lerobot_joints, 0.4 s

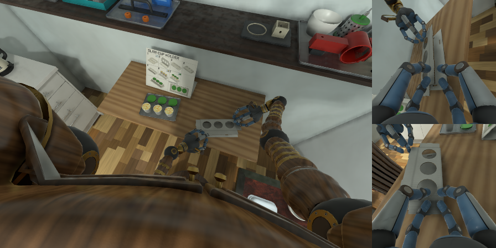R joints 9 36 19 36 25 -108 13, 646 -229 920, -30 72 -63, 70 -28 -65, 31, tips 0 -26 179, 25 0 179, 0 25 178, -24 -1 178. L joints 7 -32 -15 106 57 -32 -3, 456 -23 932, 68 -59 -44, -72 -65 -24, 31, tips 0 25 178, 24 0 178, 1 -26 179, -31 0 178. Torso joints 629. Camera 96 14 1852, 42 11 -90, 24 -97 0
{"right_j1.pos": 9.5, "right_j2.pos": 36.4, "right_j3.pos": 18.6, "right_j4.pos": 36.2, "right_j5.pos": 24.6, "right_j6.pos": -107.9, "right_j7.pos": 13.4, "right_grip.pos": 16, "right_thumb_x.pos": 0.0, "right_thumb_y.pos": -25.7, "right_thumb_z.pos": 178.6, "right_index_x.pos": 25.3, "right_index_y.pos": -0.2, "right_index_z.pos": 178.7, "right_middle_x.pos": 0.4, "right_middle_y.pos": 25.0, "right_middle_z.pos": 178.4, "right_ring_x.pos": -24.4, "right_ring_y.pos": -1.3, "right_ring_z.pos": 178.1, "left_j1.pos": 6.7, "left_j2.pos": -32.1, "left_j3.pos": -15.2, "left_j4.pos": 105.6, "left_j5.pos": 57.3, "left_j6.pos": -32.0, "left_j7.pos": -3.3, "left_grip.pos": 16, "left_thumb_x.pos": 0.0, "left_thumb_y.pos": 24.8, "left_thumb_z.pos": 178.5, "left_index_x.pos": 24.4, "left_index_y.pos": 0.0, "left_index_z.pos": 178.4, "left_middle_x.pos": 0.7, "left_middle_y.pos": -25.6, "left_middle_z.pos": 178.8, "left_ring_x.pos": -31.1, "left_ring_y.pos": 0.1, "left_ring_z.pos": 178.4, "t1.pos": 629.2}

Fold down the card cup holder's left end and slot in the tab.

{"right_j1.pos": 9.6, "right_j2.pos": 36.7, "right_j3.pos": 18.6, "right_j4.pos": 35.3, "right_j5.pos": 24.5, "right_j6.pos": -107.4, "right_j7.pos": 13.2, "right_grip.pos": 16, "right_thumb_x.pos": 0.0, "right_thumb_y.pos": -25.8, "right_thumb_z.pos": 178.6, "right_index_x.pos": 25.3, "right_index_y.pos": -0.2, "right_index_z.pos": 178.7, "right_middle_x.pos": -0.1, "right_middle_y.pos": 26.1, "right_middle_z.pos": 178.9, "right_ring_x.pos": -27.3, "right_ring_y.pos": 1.7, "right_ring_z.pos": 180.1, "left_j1.pos": 8.3, "left_j2.pos": -30.0, "left_j3.pos": -13.2, "left_j4.pos": 114.1, "left_j5.pos": 43.0, "left_j6.pos": -51.7, "left_j7.pos": 26.9, "left_grip.pos": 16, "left_thumb_x.pos": 0.0, "left_thumb_y.pos": 25.0, "left_thumb_z.pos": 178.4, "left_index_x.pos": 24.9, "left_index_y.pos": -0.2, "left_index_z.pos": 178.5, "left_middle_x.pos": 0.6, "left_middle_y.pos": -26.4, "left_middle_z.pos": 178.9, "left_ring_x.pos": -26.1, "left_ring_y.pos": -0.1, "left_ring_z.pos": 178.9, "t1.pos": 629.3}
